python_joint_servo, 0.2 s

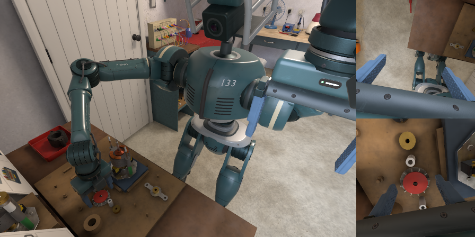R joints 98 35 -117 90 -83 68 -37, 500 -185 38, 0 0 -100, -100 1 0, 75. L joints 156 43 -123 89 -45 108 -140, 380 258 448, 0 0 -100, 0 -100 0, 110. Torso joints 378. Base. Camera 635 229 640, -65 -45 -61, -58 82 1
right.servo_j([1.703, 0.607, -2.042, 1.566, -1.455, 1.179, -0.649])
right.gripper.move(0.075)
left.servo_j([2.727, 0.745, -2.140, 1.554, -0.789, 1.893, -2.444])
left.gripper.move(0.110)
torso.move(0.378)
base.move(0.000, 0.000, 0.000)

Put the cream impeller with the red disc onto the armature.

right.servo_j([1.679, 0.600, -2.048, 1.555, -1.471, 1.159, -0.647])
